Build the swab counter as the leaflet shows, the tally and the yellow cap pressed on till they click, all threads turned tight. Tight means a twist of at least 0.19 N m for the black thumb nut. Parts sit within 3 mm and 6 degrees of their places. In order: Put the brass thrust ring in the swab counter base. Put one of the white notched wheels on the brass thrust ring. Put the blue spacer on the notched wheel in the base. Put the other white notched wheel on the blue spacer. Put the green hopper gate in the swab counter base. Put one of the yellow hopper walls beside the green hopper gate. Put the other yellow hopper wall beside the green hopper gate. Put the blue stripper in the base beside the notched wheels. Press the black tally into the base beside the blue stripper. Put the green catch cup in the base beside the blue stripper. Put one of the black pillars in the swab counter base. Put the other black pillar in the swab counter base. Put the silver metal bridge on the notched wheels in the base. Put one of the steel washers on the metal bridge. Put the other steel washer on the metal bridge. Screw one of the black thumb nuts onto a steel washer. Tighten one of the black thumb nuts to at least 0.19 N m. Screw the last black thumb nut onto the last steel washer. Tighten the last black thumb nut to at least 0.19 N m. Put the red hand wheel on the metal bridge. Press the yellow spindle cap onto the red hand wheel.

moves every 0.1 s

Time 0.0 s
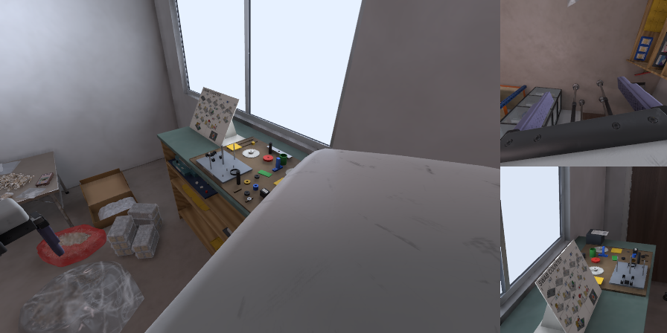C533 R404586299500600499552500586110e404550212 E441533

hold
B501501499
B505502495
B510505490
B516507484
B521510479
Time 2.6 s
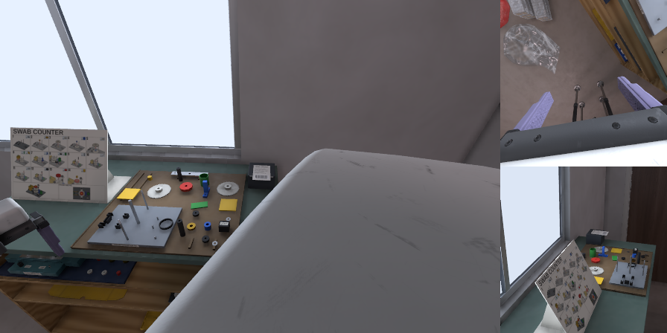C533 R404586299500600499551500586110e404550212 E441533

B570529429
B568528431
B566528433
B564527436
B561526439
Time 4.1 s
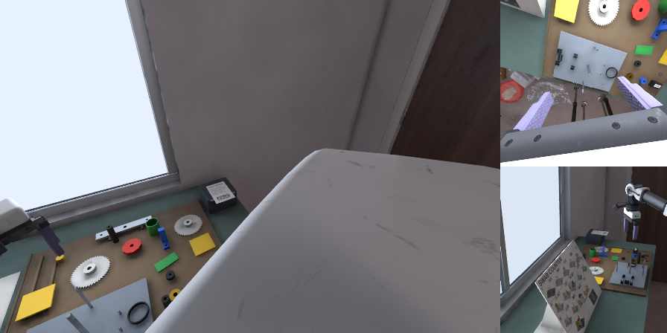C533 R404586299500600499551501586110e404550212 E441533

B513506487
B508504492
hold
hold
hold
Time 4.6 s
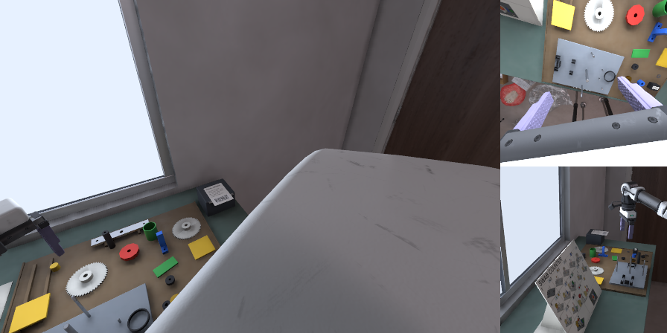C533 R404586299500600499551500586110e404550212 E441533

hold
hold
E504501
E524507
E555515
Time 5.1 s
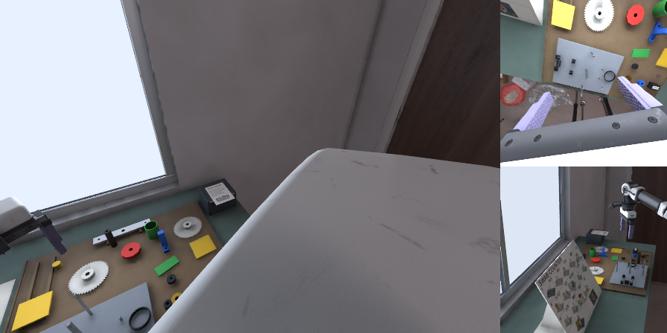C533 R406586301500600499553500585110e404550214 E442533

E590525
E614532
E620534
E606530
E574520
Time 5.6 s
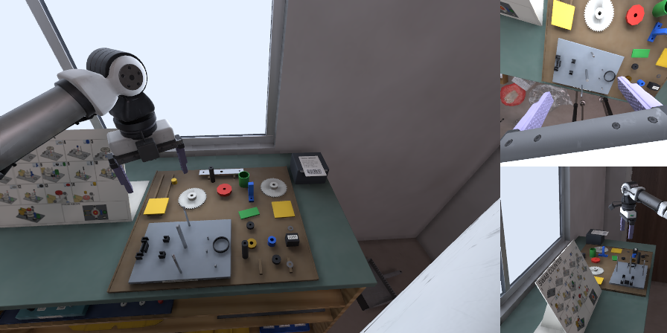C541 R455583340500600499588500547110e411547266 E472541

hold
hold
hold
hold
hold
hold
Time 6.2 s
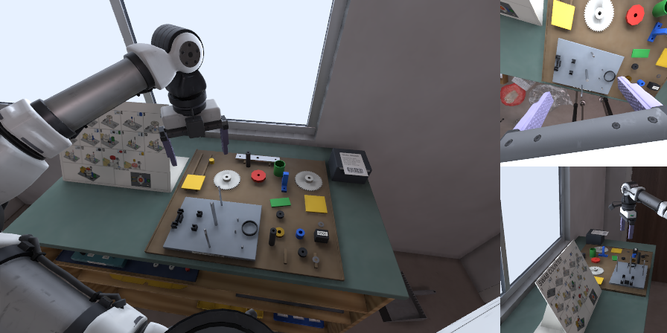C544 R472582346500600499594500534110e417546279 E480543

R511497497498501500460
R524496493495503499460
R538501489493504498460
R546509487492504497460
R548517487491504497460
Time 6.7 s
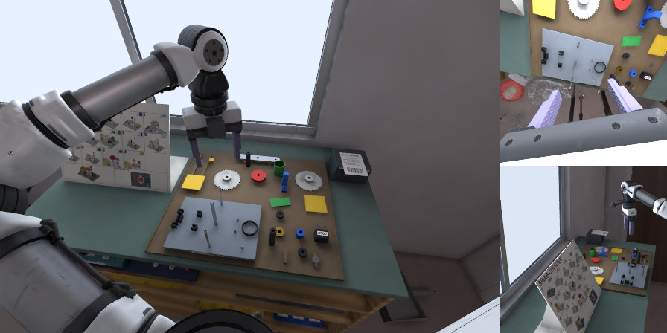C544 R483582343501600492595501530079e421545287 E480543

R547521487491504497500
R545525487491503497500
R542529487491503497500
R539533489491504497500e517514528
R536536489491504497500e517517527
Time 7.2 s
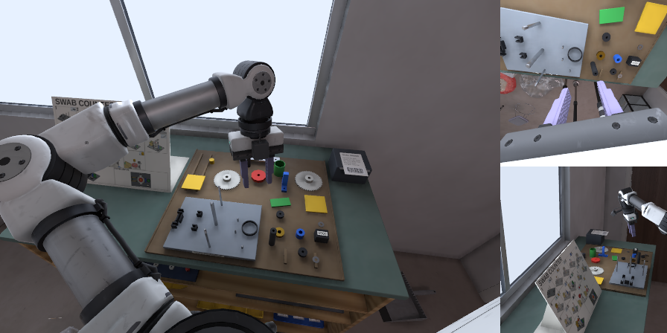C544 R508596336505597475597501523046e430550302 E480543

R532539490491504497500e517522526
R528542491491504497500e516526524
R523545493491504498500
R518546494491503498500
R512544496492503498500
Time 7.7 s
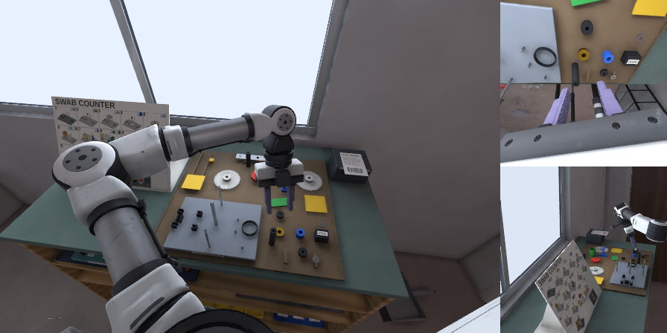C544 R521618332506591459599501516046e438563314 E480543

R507539497493503498500
R503530498495502499500
R502521499496502500500
R501511500498501500500
hold
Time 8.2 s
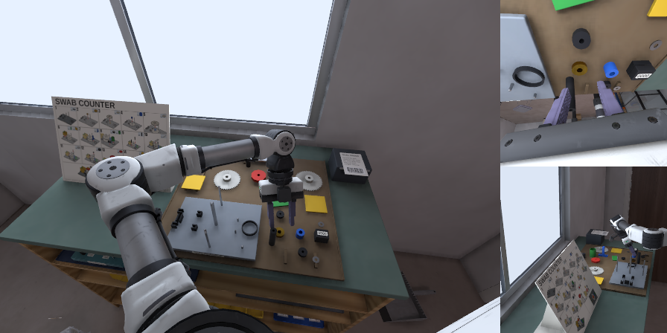C544 R523632331506586450599500512046e441573317 E480543

hold
hold
R499507500
R498515500
R498522500500499500500
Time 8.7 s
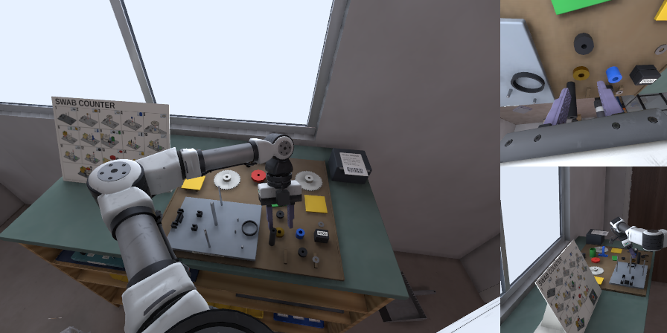C544 R523636331506587450599500513046e440575317 E480543

R499522500
R500518500
R500511500
R500505500
hold
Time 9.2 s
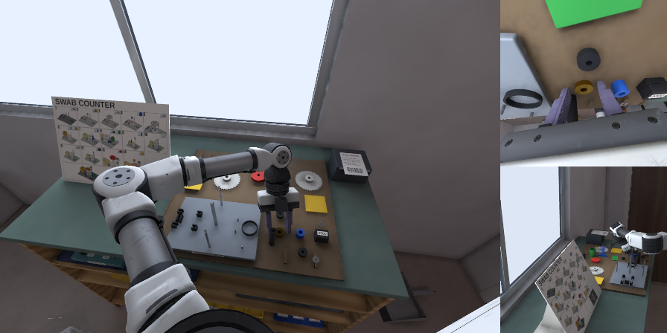C544 R523642330507587450599500513046e440579317 E480543

hold
R500500500500500500460
R500500500500500500460
R500500500500500500460
hold
R500500500500500500464
hold
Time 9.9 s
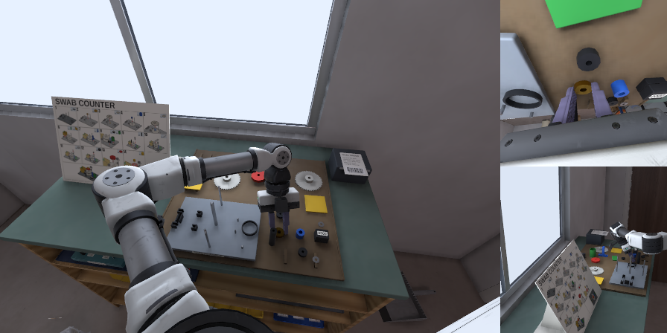C544 R523642330507587450599500513027e440579317 E480543

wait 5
R500493500
R500484500
R500469499
R499457499e498476498
R497454500500495500500e494473494
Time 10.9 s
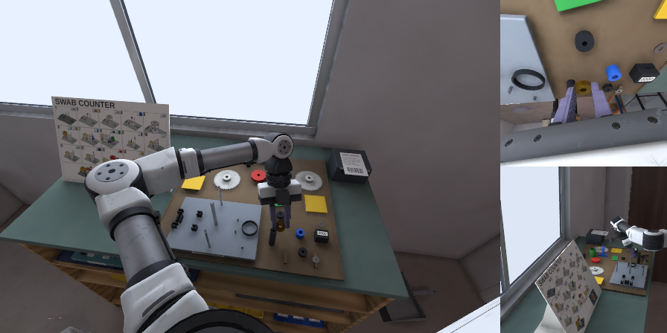C544 R523631330507587451599500513027e440573316 E480543

R493459501500490500500e489477489
R485467501500485500500e481482481
R478474502500482500500
R472480503499481499500
R470483504499481499500
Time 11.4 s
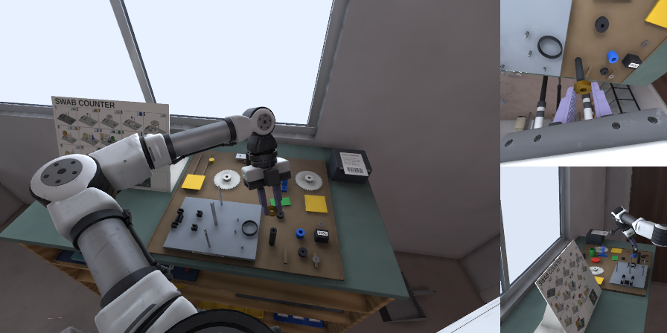C544 R514615331519587454592500539027e429564306 E480543

R469486504500481500500
R468488504500480501500
R467489504500480500500
R466490504500481500500
R466491504500481500500e482493464
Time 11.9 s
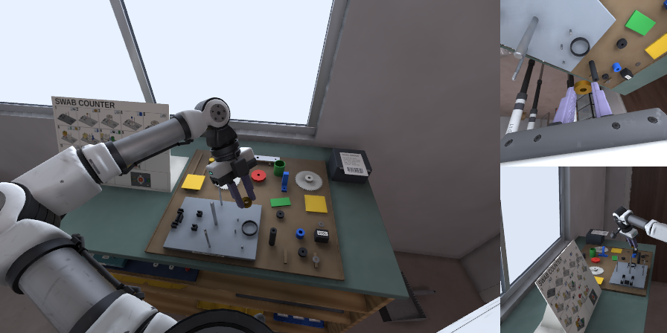C544 R498608333534587464574500568027e417561288 E480543

R466492505500481500500e485493466
R466494505500481500500e486494465
R466497505500481500500
R468501505500482500500
R473506504500484500500
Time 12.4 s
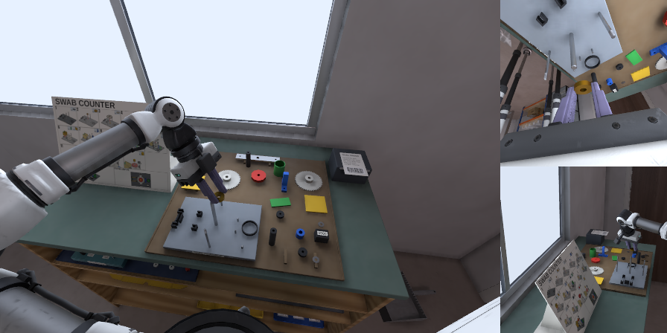C544 R481606336544587477547500588027e410559271 E480543

R484510502500490500500
R494511501
R500508500
hold
hold
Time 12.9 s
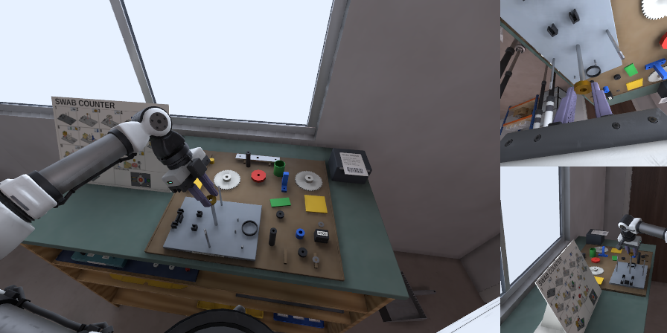C544 R477610336546587481539500592027e409562267 E480543

hold
R501502501
R501505501499501500500
R501508501
R500507500
R500504500
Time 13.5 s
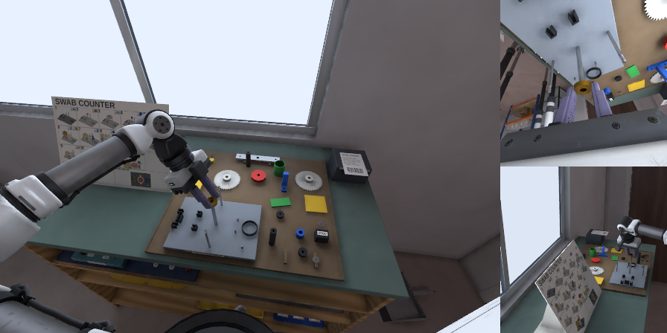C544 R477613336546587480540501592027e409563268 E480543

hold
hold
R500513500
R499527500
R500537500
